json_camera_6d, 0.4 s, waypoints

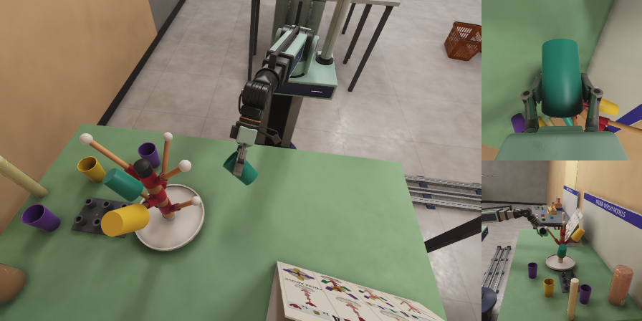R -12 26 740, -26 94 23, 5 25 -97, 61. Base. Camera 815, 2 -58 -82
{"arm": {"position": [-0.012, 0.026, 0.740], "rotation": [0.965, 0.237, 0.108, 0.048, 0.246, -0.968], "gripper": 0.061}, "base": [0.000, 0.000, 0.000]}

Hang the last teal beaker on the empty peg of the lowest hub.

{"arm": {"position": [-0.023, 0.044, 0.684], "rotation": [0.976, -0.055, -0.212, -0.214, -0.034, -0.976], "gripper": 0.059}, "base": [0.000, 0.000, 0.000]}
